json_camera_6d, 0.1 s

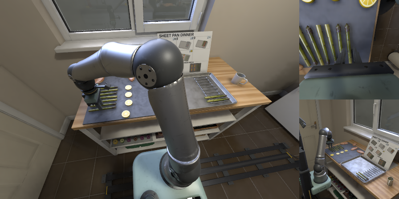R -283 35 576, 0 63 77, 18 76 -62, 23. Base. Head -8 51. Camera 518, 0 -63 -77
{"arm": {"position": [-0.283, 0.035, 0.576], "rotation": [0.984, -0.140, 0.114, 0.181, 0.761, -0.624], "gripper": 0.023}, "base": [0.000, 0.000, 0.000], "head": [-0.147, 0.885]}

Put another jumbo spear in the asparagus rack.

{"arm": {"position": [-0.282, 0.047, 0.592], "rotation": [0.984, -0.139, 0.115, 0.180, 0.762, -0.622], "gripper": 0.023}, "base": [0.000, 0.000, 0.000], "head": [-0.146, 0.885]}
